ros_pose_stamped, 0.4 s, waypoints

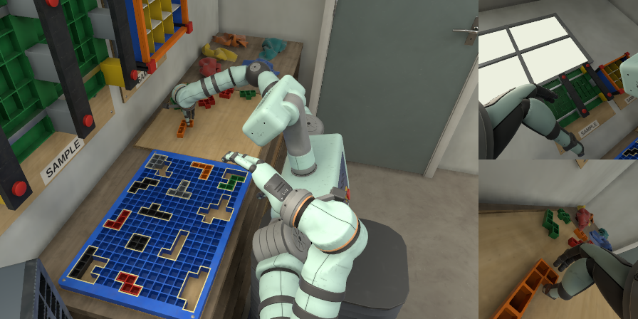R 627 -458 39, 0 -1 -100, 18 -98 1, 36, tips 12 15 104, 18 63 105, 3 63 105. L 197 265 475, 65 -48 -58, -63 7 -77, 81, tips 13 10 103, 18 -89 104, 3 -90 105. Base. Camera 76 763 954, 20 -73 -65, -96 -27 2
right_pose: {position: {x: 0.6270, y: -0.4584, z: 0.0393}, orientation: {x: 0.996, y: 0.089, z: 0.000, w: 0.003}}
right_gripper: {position: 0.0355}
right_thumb: {thumb_x: 0.0124, thumb_y: 0.0152, thumb_z: 0.1043}
right_index: {index_x: 0.0176, index_y: 0.0632, index_z: 0.1052}
right_middle: {middle_x: 0.0032, middle_y: 0.0635, middle_z: 0.1048}
left_pose: {position: {x: 0.1968, y: 0.2646, z: 0.4745}, orientation: {x: -0.522, y: 0.719, z: -0.437, w: 0.138}}
left_gripper: {position: 0.0806}
left_thumb: {thumb_x: 0.0127, thumb_y: 0.0103, thumb_z: 0.1033}
left_index: {index_x: 0.0178, index_y: -0.0890, index_z: 0.1043}
left_middle: {middle_x: 0.0034, middle_y: -0.0895, middle_z: 0.1052}
base: {forward: 0.0000, left: 0.0000, turn_left: 0.000}

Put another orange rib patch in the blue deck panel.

right_pose: {position: {x: 0.6270, y: -0.4580, z: 0.0310}, orientation: {x: 0.996, y: 0.090, z: 0.001, w: 0.002}}
right_gripper: {position: 0.0217}
right_thumb: {thumb_x: 0.0125, thumb_y: 0.0225, thumb_z: 0.1043}
right_index: {index_x: 0.0176, index_y: 0.0547, index_z: 0.1052}
right_middle: {middle_x: 0.0033, middle_y: 0.0567, middle_z: 0.1049}
left_pose: {position: {x: 0.1968, y: 0.2644, z: 0.4746}, orientation: {x: -0.522, y: 0.719, z: -0.437, w: 0.138}}
base: {forward: 0.0001, left: -0.0001, turn_left: 0.000}
